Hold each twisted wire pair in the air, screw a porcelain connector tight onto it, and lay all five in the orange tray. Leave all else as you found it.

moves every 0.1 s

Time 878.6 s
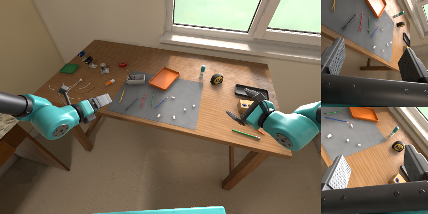C549 R577610355456527586562441551094 L443618361547539579575436487094

R500500500500500500460 L500500500500500500460
R500500500506496488460 L500503508498499504460
R500500500516490470460 L501507519496498510460
R500500500521487459500 L502511530495497513460
R500500500522486457500 L501513537494497514466
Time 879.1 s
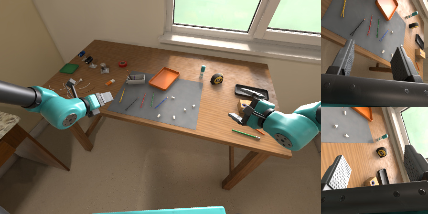C549 R577610355456528586520410539089 L443622371538550578584447493060

R500500500523486456500 L501514541493497515500
R500500500523485455460 L502515543493498515500
R498501500520485461460 L502515543493499514500
R493502502513485476460 L502515543492500513500
R488504504507485487500 L502516543491501512500
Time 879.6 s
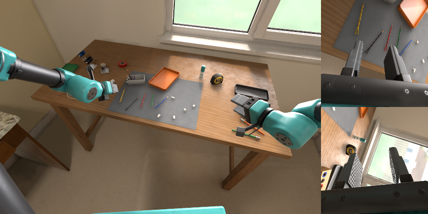C549 R575611355450528582453412501044 L444631394521569569596471500040

R484506505505485491500 L502516544491501512500
R483506505505485491500 L501516543491502512500
R482507505505485491500 L502517544490503511500
R482507505505485491500 L502518543490504510500
R483507505504485491500 L502519542489504509500
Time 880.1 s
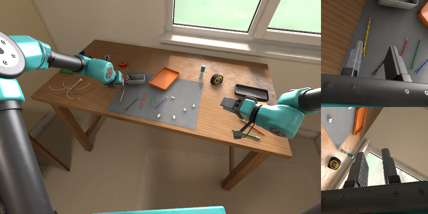C549 R566615358434531568441422478026 L446641418509584554600491498040

R483506505504485491500 L502520538489504508500
R482507506505484490500 L502522530488506508500
R483507505505485490500 L501518519490505506500
R483507505505485491500 L500509509495502503500
R483507504505485491500
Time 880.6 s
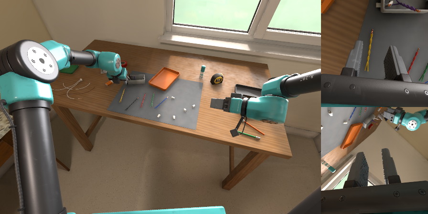C549 R556619361423539550438437453026 L447649430504592539600500491040

R484507505505485491500 L500500500
R484508505505485491500
R484508505505486491500
R483507505505485490500
R483508505505485490500
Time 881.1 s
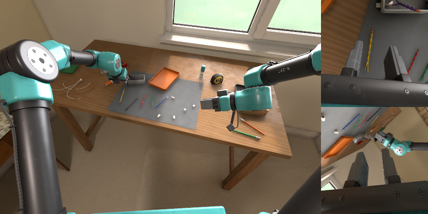C549 R547623364419549531445454430026 L447649429503592539600500491040

R484508505506486491500
R484508505506485491500
R485507505505485491500
R485508505505486490500
R485508506506486490500
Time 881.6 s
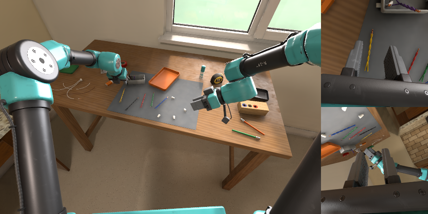C549 R538627367422561515461471413026 L447649429503592539600500491040

R484508505506486491500
R485508505505486491500
R485508506505485491500
R485509506506485491500
R485508506506485491500
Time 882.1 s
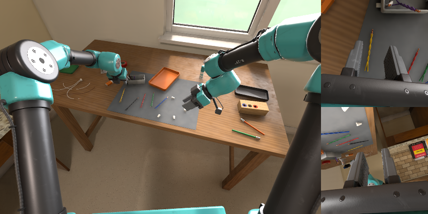C549 R529632370432573501484486402026 L447649429503592539600500491040

R485508505506486491500
R485509505506486491500
R486509506506485490500
R486508506506485491500
R486508506505486491500
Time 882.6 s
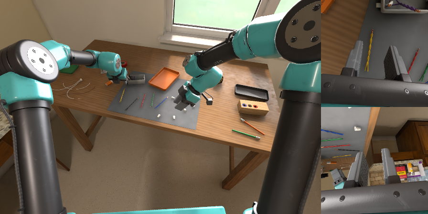C549 R521637373447584492511497401026 L447649429503592539600500491040

R486509506506486491500
R486509506506486491500
R486509507506485491500
R486509507506485491500
R486509506506486491500
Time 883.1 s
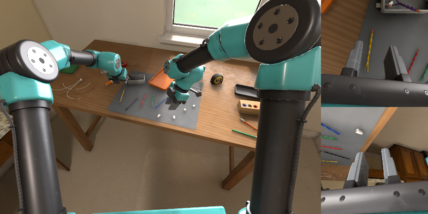C549 R514641377465593489538504408026 L447649429503592539600500491040

R486509506506486491500
R487509507506485492500
R487509507506485492500
R487509507506486491500
R487510506506486491500
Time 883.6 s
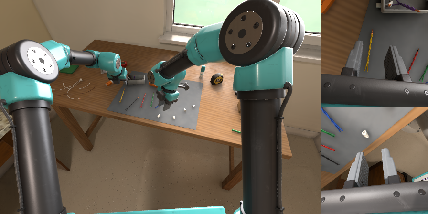C549 R506647380484598492563504422026 L447649429503592539600500491040

R488511506506485491500
R489512506506485491500
R492511505506485492500
R495509503505487493500
hold
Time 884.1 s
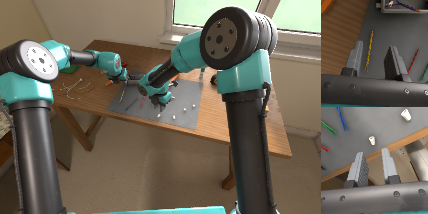C549 R502652383500600500581500442026 L447649429503592539600500491040

hold
R500500500500500500500
hold
R499505499 L499505500500500500478
R497516497 L499518499
R494525495 L498529498
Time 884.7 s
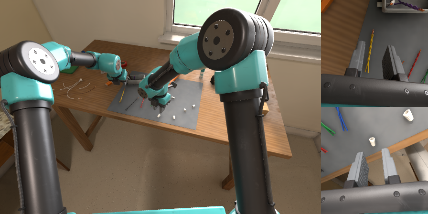C549 R501655382500600500581500442026 L446652429503592539600500491028

R493527494500499500500 L498531497
R493526494 L498529497
R495522496 L498523498
R497515498 L499516499
R499510499 L500511499
